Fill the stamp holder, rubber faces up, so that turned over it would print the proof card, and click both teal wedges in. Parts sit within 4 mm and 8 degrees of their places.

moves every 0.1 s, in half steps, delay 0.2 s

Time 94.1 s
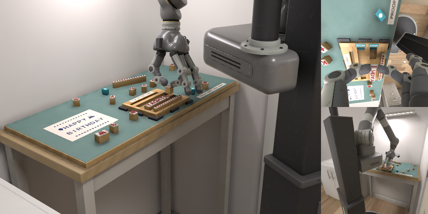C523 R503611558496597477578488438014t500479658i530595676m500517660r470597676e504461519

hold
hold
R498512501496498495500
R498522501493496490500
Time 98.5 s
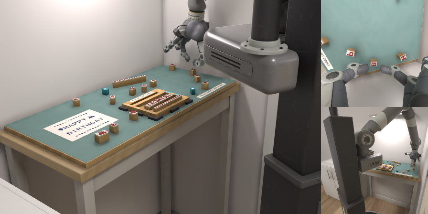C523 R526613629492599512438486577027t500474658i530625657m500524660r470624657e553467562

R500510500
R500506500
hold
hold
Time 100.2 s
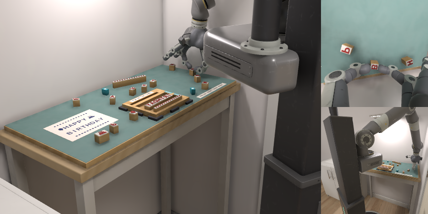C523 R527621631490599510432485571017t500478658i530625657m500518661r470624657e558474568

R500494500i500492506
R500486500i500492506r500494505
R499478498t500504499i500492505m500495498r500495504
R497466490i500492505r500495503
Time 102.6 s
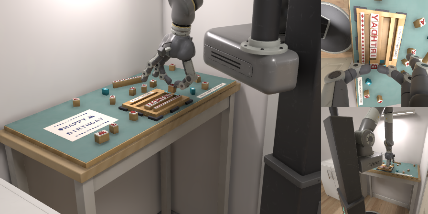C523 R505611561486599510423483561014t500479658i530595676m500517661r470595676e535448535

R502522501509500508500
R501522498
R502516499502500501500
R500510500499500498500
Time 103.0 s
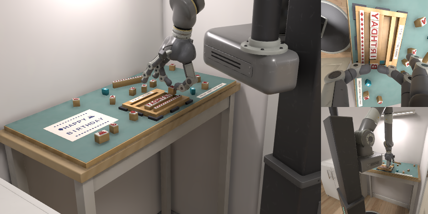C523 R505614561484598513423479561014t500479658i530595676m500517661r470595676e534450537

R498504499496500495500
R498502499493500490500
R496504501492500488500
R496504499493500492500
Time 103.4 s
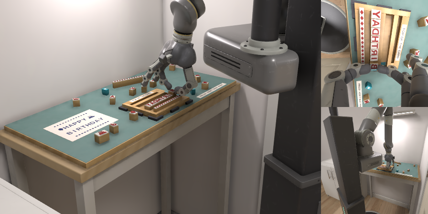C523 R505616561486598512423481561014t500479658i530595676m500517661r470595676e531452537

R496504499t500504499m500494497
R500504500t500501500m500498499
R500504500t500499500m500501500
Rt500497500m500502500
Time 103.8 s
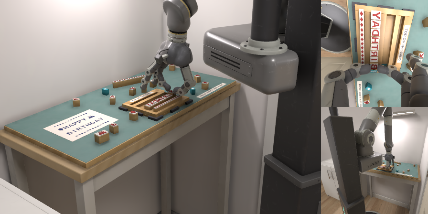C523 R505617561491599508422488561014t500479658i530595676m500517661r470595676e529453537

R500502500t500497500m500503500
hold
hold
R502496499t500497501
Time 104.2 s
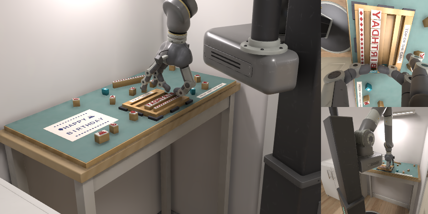C523 R505617561491599508422487561017t500478657i530595676m500519661r470595676e528453537

R499488498t500494501i500502499m500504500r500502499
R493480492t500496501i500515492r500515492
R486478479t500499500i500517491r500517491
R465480452500504500500i500516490r500516490
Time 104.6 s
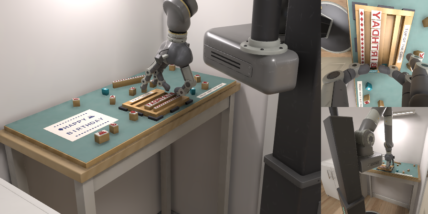C523 R505616560491599508422487562021t500476658i530595676m500520661r470595676e529452537

R444486425499506498500i500515489r500515489
R428492406499506498500i500513490m500500499r500513490
R424498397498504499500i500509493r500509493e443498419
R426500397498504499500i500505496r500505496e449502421
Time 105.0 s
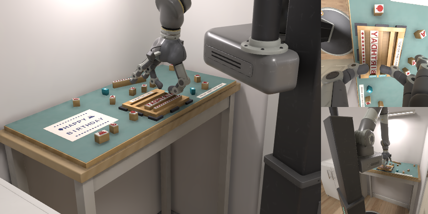C523 R497612551491599508424488564026t500474658i530614665m500523661r470614665e524449526

R426500399498506499500e453506420
R423500396498506499500i500502499e459508416
R423500396498506499500r500501499e464510415
R423500396498506499500e469514415
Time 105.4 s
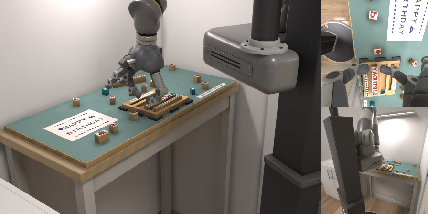C523 R481612528492599507426489567025t500474658i530623658m500523660r470624658e512449508

R426500397499506498500e472516419
R433504407500504500500e474520433
R444510425498502501500e476522449
R465514454498502501500
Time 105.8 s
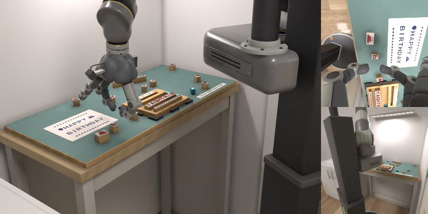C523 R462612502495600507430491571025t500474658i530625657m500523660r470625657e503453485

R484516480
R494512495
R500508500
hold
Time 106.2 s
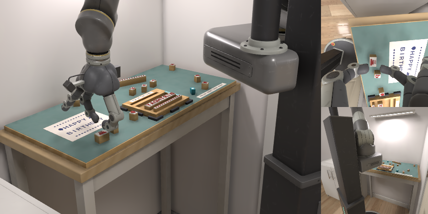C523 R455615494495600506431492572025t500474658i530625657m500523660r470625657e500456480

hold
hold
R504512501
R506522498
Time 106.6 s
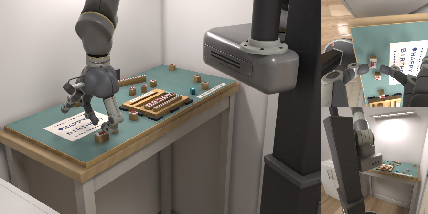C523 R455616494494600506431492572025t500474658i530625657m500523660r470625657e499457480

R504522499
R500516500t500504500m500496500
R500510500498500501500t500505500m500495500
R500506500
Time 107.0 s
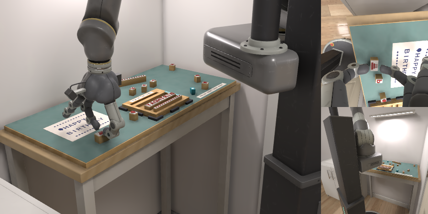C523 R456620493495600506431492572024t500475658i530625657m500523660r470625657e497460481

Rt500504500m500495500
Rt500499500m500500501
Rt500499499m500498499r500499501
Rt500501498i500497503m500496497r500495505
Ri500494505r500493506
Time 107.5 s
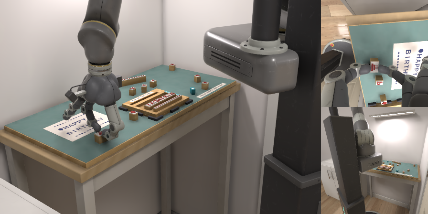C523 R456621493494600505431492572017t500479658i530625657m500519660r470625657e496460482

R500498500t500503499i500493506m500496499r500493506
R500494500i500494505r500494505
R500486500i500494505r500493505
R501476502t500503499i500494504m500495498
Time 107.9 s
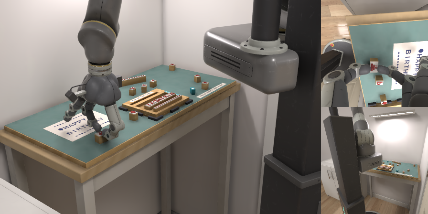C523 R456621493494600505431492572015t500479657i530620661m500517659r470619662e496460482

R505466509t500504499i500495504m500493498r500495504
R513460521500498500500t500505498i500496503m500493497r500493505
R522462548502496499500i500493504m500492497r500493505
R535472575502494501500i500496502m500492496r500497502
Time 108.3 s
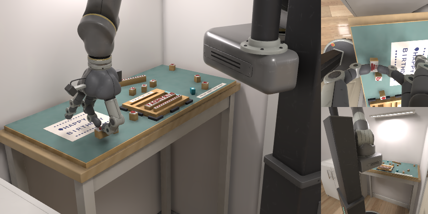C523 R456616494494600505431492572015t500479657i530613667m500517660r470612667e500457482

R544486593501494502500i500497502r500499501
R549496602501492502500i500494503
R550500604502492499500
R550500604502494499500i500496502r500501499
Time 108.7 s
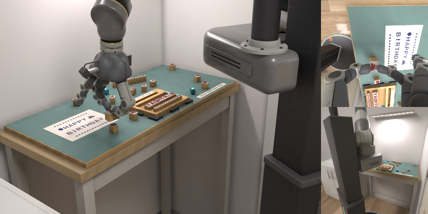C523 R463610509493600506428491569014t500479658i530608670m500517660r470607671e506451492

R549500600502494501500i500495502
R548502598502494501500
R540504580501494502500i500495502r500497502
R528506559501496502500i500496502r500495503
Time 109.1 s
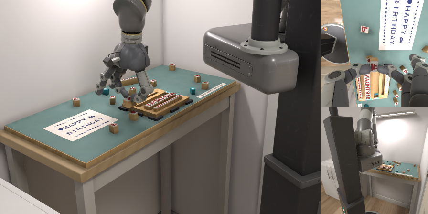C523 R474610532492599507424489565014t500479658i530601673m500517660r470607671e512449509

R515504531
R505502511502500499500r500499501
Rr500499500
hold
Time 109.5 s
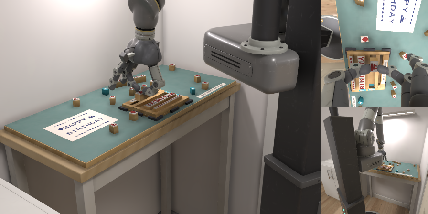C523 R481611545490599507422488562014t500479658i530596676m500517660r470603673e517450521

Rr500502499
Rr500498501
R500502500501498502500
R502514499504498507500r500500499
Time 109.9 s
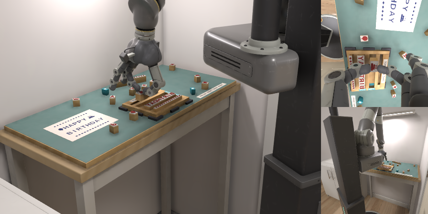C523 R481611545491599508422488562014t500479658i530595676m500517660r470603673e517450520

R504524499508500512500r500499500
R501522498507500510500r500498501
R499516498r500495502
R499510498498500499500
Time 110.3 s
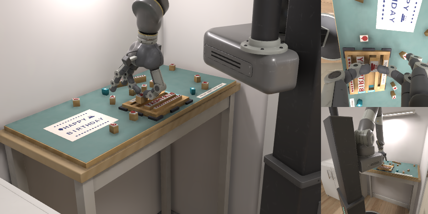C523 R481615545485598511423481561014t500479658i530595676m500517660r470602673e514452521

R500506500494500493500
R496502501493500490500r500497501
R496502499493500490500
R496504499494500493500
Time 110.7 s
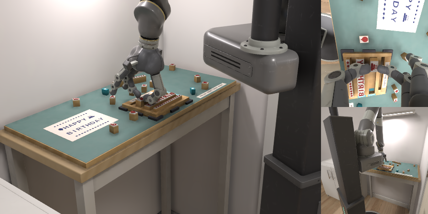C523 R481617545486599510423483561014t500479658i530595676m500517660r470597675e514454522

R498504499t500504499m500494497
R500504500t500501499m500498499r500501500
R500504500t500499500m500501500
Rt500497500m500502500
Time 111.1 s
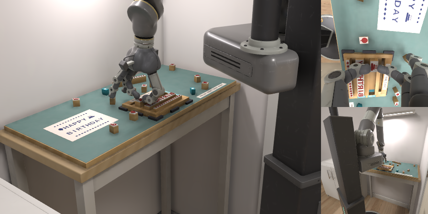C523 R480617545491599506422490562014t500479658i530595676m500517660r470595676e513455524

R500502500m500502500
hold
hold
R502496499
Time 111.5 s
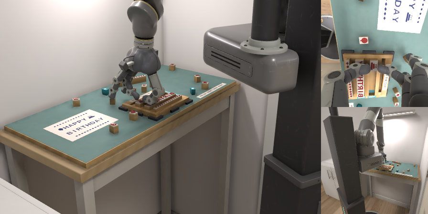C523 R480618545491599506422490562017t500478657i530595676m500518660r470596676e513455524

R502488499t500494501m500504500
R502480508500506500500t500496501i500507497r500507497
R504476520499516498500t500498501i500517491r500517490
R506478548499538498500i500520488r500520487
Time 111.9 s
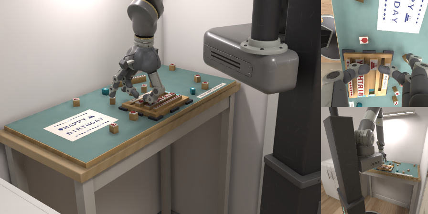C523 R480615545491599506423490563024t500474658i530596676m500522660r470597675e514454523

R510484574497558497500t500501500i500520486r500519487
R513492594497572497500r500513491
R516498602497580497500i500509492r500508494
R516500604496584499500i500505496r500503497
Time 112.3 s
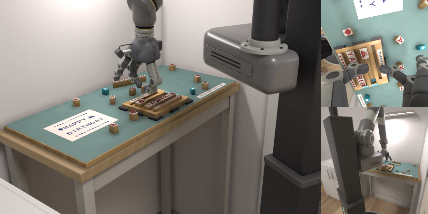C523 R482612557495600506447492584025t500474658i530617663m500523661r470619662e516453524

R516500604496584499500r500502498
R517500606498582499500i500502499
R516500602498578501500r500504496
R514506590498568501500
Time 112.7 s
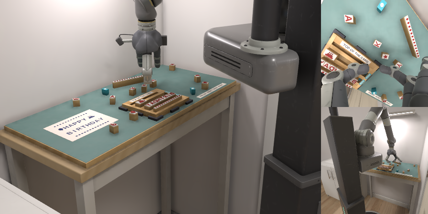C523 R486612580500600504508496600025t500475658i530625657m500523661r470622660e514459531

R513510573498556501500i500501499
R507514544501534502500r500504496
R501516518501514502500
R501512504502504499500r500505496
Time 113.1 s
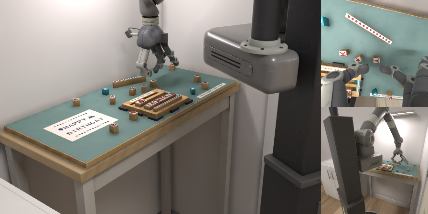C523 R488614599501600501555498583025t500475658i530623658m500523661r470622660e510469539

R500506500
R499504498r500503497
R502502499
hold
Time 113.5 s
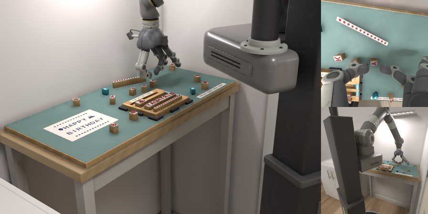C523 R489616599501600502557498582025t500475658i530623658m500523661r470625657e509470539

hold
R499510498500494500500
R501522498498488501500
R502522499498490501500
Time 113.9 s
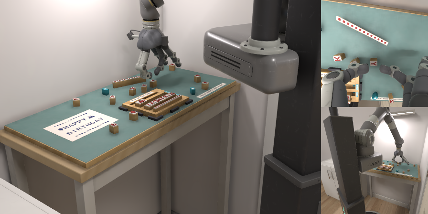C523 R489616599501600502557498582025t500475658i530623658m500523661r470625656e509470539

R500516500t500504500m500495500
R500510500t500505500m500494500
R502506499
R502504499t500504500m500494500
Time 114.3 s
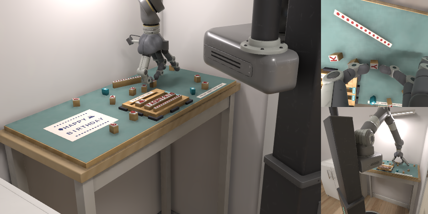C523 R489620599501600501552499586021t500476658i530623658m500521661r470625656e509473542

Rt500498500m500499499
R500504500502500499500t500500499i500500499m500496498r500498502
Rt500501499i500498502m500495497r500493506
Rt500502499i500496504
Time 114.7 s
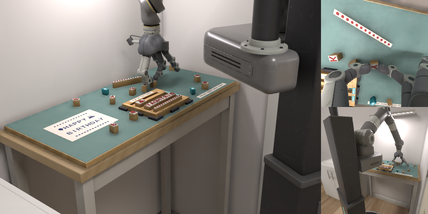C523 R489621599501600501552498585016t500478657i530623659m500517660r470625657e509473542

Rt500503499i500497503m500495498r500492506
R502502499i500496503r500492506
R502500499r500492506
R502496499r500493505
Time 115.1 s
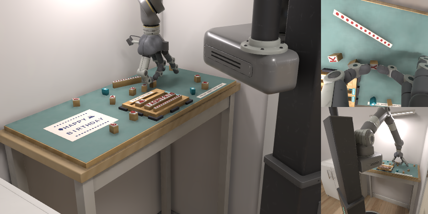C523 R489621599501600502552498585015t500478657i530619662m500516660r470617663e509473542

R502488499
R499478498t500504499i500502499m500495498r500496502
R500464492500494500500t500504498i500501499m500494497r500495503
R498458480500482500500t500505498i500499500m500493497r500493504
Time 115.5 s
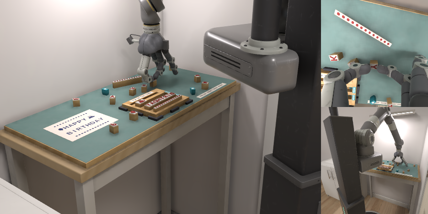C523 R489619599501600502552498585015t500478658i530612667m500516660r470609669e510472541

R495462456502462499500i500497502m500492497r500492505
R494472429502442499500i500493505r500492504
R493486412502426499500i500492505r500494503
R493496406502418499500i500494503m500492496r500496502
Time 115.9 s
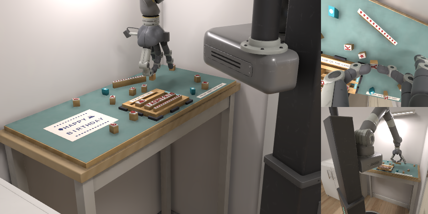C523 R488610589500600503526497596014t500479658i530610668m500516660r470600674e514461535

R492500404502418499500i500498501r500497501
R492500402502418499500i500496502r500497501
R491502400502418499500i500494503
R493502406502422501500i500495502
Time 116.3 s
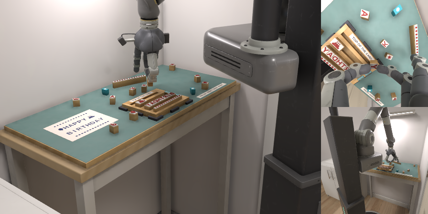C523 R486610571498600505472495596014t500479658i530605672m500516660r470596676e517455530

R492504425501436502500i500496502
R495504447500454500500i500496502
R498504471500476500500
R499504490498492501500
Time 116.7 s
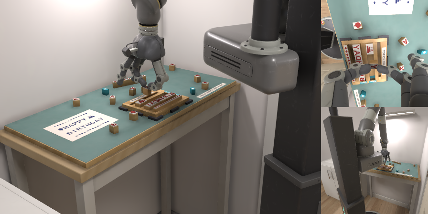C523 R485611551495600505424492565014t500479658i530598675m500516660r470595676e519451524

hold
hold
hold
hold
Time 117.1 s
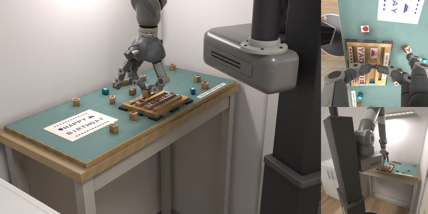C523 R484611550494600504422493562014t500479658i530596676m500516660r470595676e519451525

R502512499504500505500
R502522499509500510500
R501522498507500508500
R499516498
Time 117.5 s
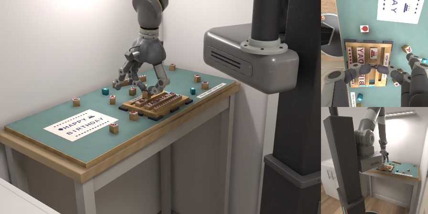C523 R485614550491599507422488562014t500479658i530596676m500516660r470595676e518452525

R502510499497500497500
R500504500496500493500
R496502501493500492500
R494504500493500490500
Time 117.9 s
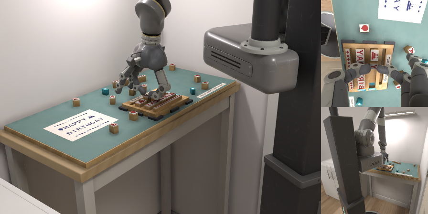C523 R485616550491599507422489562014t500479658i530596676m500516660r470595676e517454526

R496504501493500492500
R498504499t500504498i500499500m500494497
R499504498t500501499m500498499
R499504498t500499500i500501500m500501500
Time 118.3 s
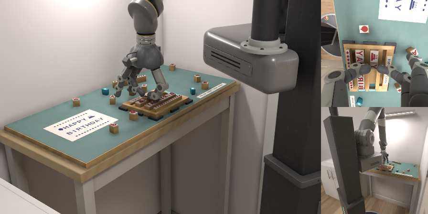C523 R484617550497600502422496562014t500479658i530595676m500516660r470595676e515456528

Rt500498500i500501500m500502500
Rt500497500m500503500
Rt500499500
hold
